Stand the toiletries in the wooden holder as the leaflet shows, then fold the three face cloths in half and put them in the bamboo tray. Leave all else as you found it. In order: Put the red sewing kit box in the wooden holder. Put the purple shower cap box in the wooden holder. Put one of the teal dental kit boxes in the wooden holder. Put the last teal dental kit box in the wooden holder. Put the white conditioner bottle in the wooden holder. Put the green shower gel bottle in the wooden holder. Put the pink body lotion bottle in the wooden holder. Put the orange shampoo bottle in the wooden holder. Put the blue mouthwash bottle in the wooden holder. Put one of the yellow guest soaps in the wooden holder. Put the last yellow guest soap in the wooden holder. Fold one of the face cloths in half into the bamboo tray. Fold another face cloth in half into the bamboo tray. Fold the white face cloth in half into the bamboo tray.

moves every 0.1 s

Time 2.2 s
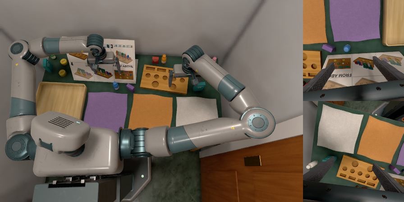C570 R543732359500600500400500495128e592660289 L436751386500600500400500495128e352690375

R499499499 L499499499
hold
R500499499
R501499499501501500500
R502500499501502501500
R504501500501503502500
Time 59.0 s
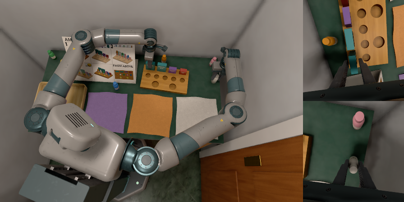C570 R605779392500600500600500498031e591705308 L499771413500600500487500401036e414700400

R488467498 L498466499
R482462497500497500500 L497462496
R477462496500494500500 L496461491501501500500
R473469493499491500500 L494467481500503500500
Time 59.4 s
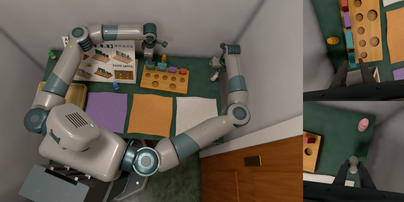C570 R600768392500600501600500502031e593700306 L498759411500600501486501401036e413694400

R469477491499487500500 L491473472500504500500
R464483489499483500500 L488481459500506500500
R459485488500480500500 L484485450500507500500
R456486488500478501500 L478487445500509500500
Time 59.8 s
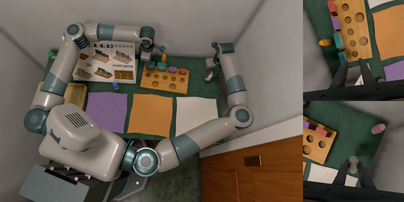C570 R589763389500600501598499520031e594698303 L495753399501600501480501402036e410689400

R455488487500476501500 L471489446500510501500
R457490490500475501500 L460491452500511501500
R461493493500475500500 L451493460500511501500
R466496496499475500500 L440494471500512501500
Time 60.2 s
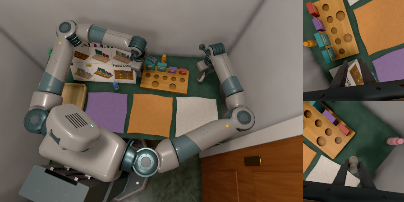C570 R576760385500600501589500545031e595697301 L483750384500600502468502405036e402687402

R469498498499475500500 L433495480500512501500
R471499499499475500500 L429496488500512501500
R472499499500475501500e496497508 L427497493500511502500
R472499500500475501500e495497510 L426498496500511502500
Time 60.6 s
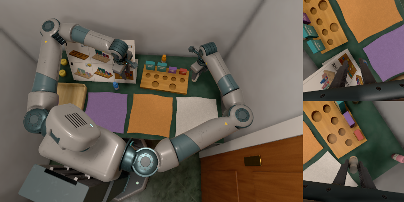C570 R567760385500600500573500568031e594697304 L461749380500600503456503410036e383687403

R473499500500475501500e495499510 L426498498501511502500e431499494
R472499501500475500500 L426498498501512502500
R473499501500475500500 L426498498501512502500
R473500500500475500500 L426498498500511502500
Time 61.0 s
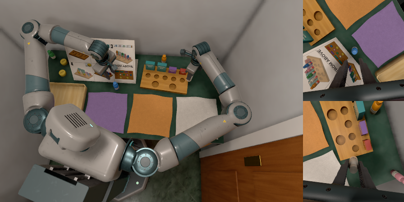C570 R559760386500600500552500586031e592696306 L438749379499600505445504417036e361686401

R473500500500475500500 L426498499501511502500
R473500500500475500500 L426498499501511502500
R473500500500475500500 L426499499501511502500e424507466
R473500500500476501500 L426499499501511502500e426507460
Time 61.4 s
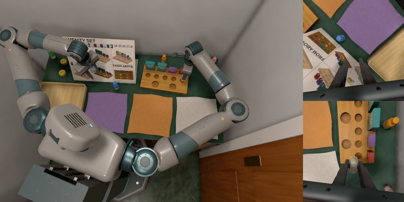C570 R551761386500600500526500597031e590697310 L415748379499600506435504424036e336689392

R473500500500475501500 L427499500501512502500e426508454
R473500500500475501500 L428499503501512502500e429511449
R474500500501475500500 L428499506502513503503e431511444
R474500500501475500500 L428500510502513503500e436513440
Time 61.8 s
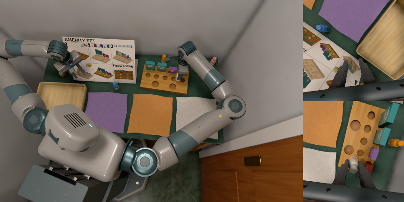C570 R542761386499600500499500600031e588697313 L392748381498600508425504434036e312692376

R474500500500475500500 L429500513502514503500e441512437
R474500500500475500500 L430501517503514503500
R474500500500475500500 L431502521503515503506
R474500500500475500500 L432503525504515503500
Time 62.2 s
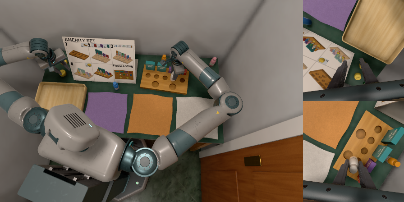C570 R534761386500600500471500596031e586697318 L370749386498599511416504447042e294696355

R474500500500476500500 L434503529504516503500
R474500500500475500500 L436503533504517503500
R474500500500475500500 L439504537504517504504
R475500500500475501500 L440505539505517504500
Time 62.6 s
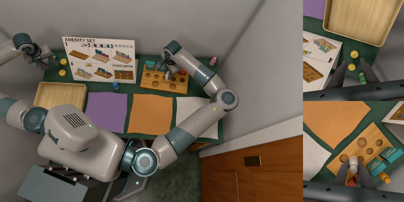C570 R525761387500600500446500584031e582698322 L349750397497599515407503463046e285698338

R475500500500475501500 L443507541505516504500
R476500500501476501500 L449510544505514504500
R476500500501477500500e488497514 L458513547504512503500
R479501501501480500500e489499513 L469517549503508503500
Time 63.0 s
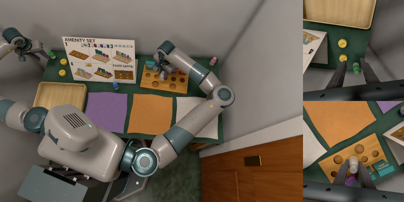C570 R517762387499600500426499567031e579698326 L333754411497598519403501478046e283699331

R481502502500483500500e489500513 L479520550502505502500
R484504506500486500500e487503514 L488522550e512501530
R487509512500490500500e486505516 L494524548e514503533
R488514520500493500500 L498527542
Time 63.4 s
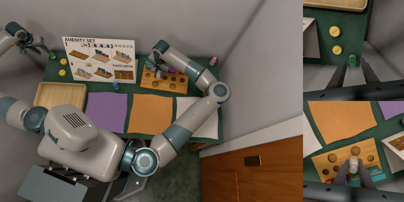C570 R512764390500600500417500555031e575698331 L328762426497598520402501481046e285699339

R490517525 L499529534
R492521523 L500532523
R495523517 L501533513
R497521509 L502531506
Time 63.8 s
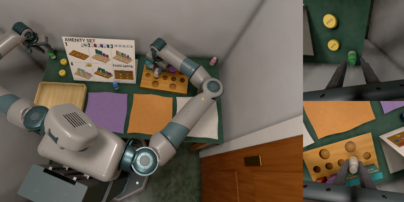C570 R509771397500600499415500553031e570702336 L327772434496598520402500481046e288701345

R500517504 L502529501
L502525500
R500505500 L502520499501501500500
L501512499
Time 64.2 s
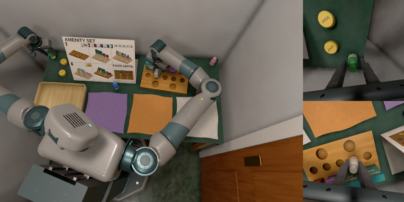C570 R509774398500600500415500553031e569704336 L328780434496598520402500481046e289702347

hold
hold
hold
L501499499
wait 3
R502499498 L502499499
